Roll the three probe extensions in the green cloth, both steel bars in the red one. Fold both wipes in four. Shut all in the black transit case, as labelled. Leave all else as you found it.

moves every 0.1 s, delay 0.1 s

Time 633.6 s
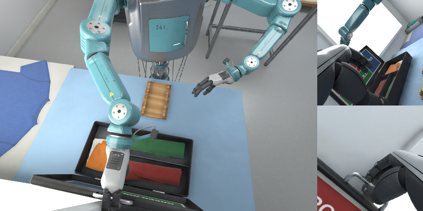C562 R471620244490582443487442419003t516542621i522560624m505561623e446590357 L546649345448581473572559537070t515495624i521411625m504411626e630600417

Ri499481492
hold
Rt503521490i500480492m499492497
hold
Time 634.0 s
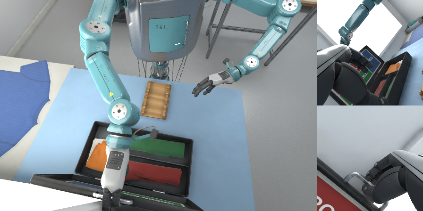C562 R471620244490582443487442419002t516542621i522559624m505560624e446590357 L546649345448581473572559537070t515495624i521411625m504411626e630600417

hold
R496500503500501499500t502523489i495481491
R498500506500500499500e490493502
R498498510499500499500
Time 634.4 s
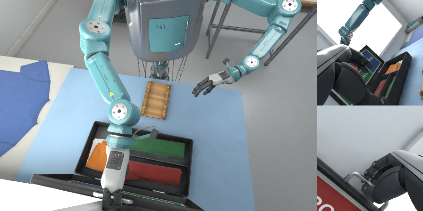C562 R471621244490582444487443419000t516544621i525555623m505557623e445589357 L546649345448581473572559537070t515495624i521411625m504411626e630600417

R498496514i494483492m500496499
R499495517498500499500
R501495520t502521490m500498501
R502496523498500500500m500495499
